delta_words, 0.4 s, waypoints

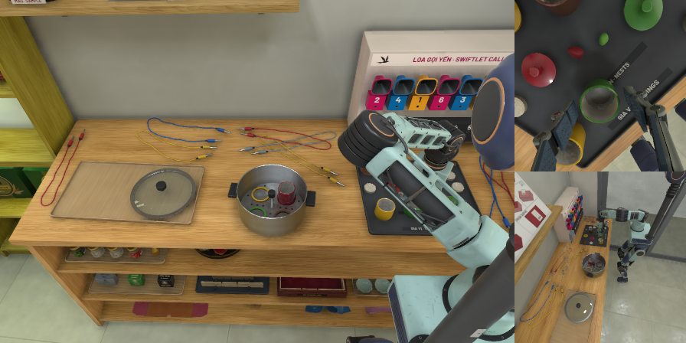R 477 944 732, 1 100 1, 81 0 -58, 74. Base. Camera 1006, -2 73 68, 100 3 0

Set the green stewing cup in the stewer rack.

R right 0 tipaway 0 close 22
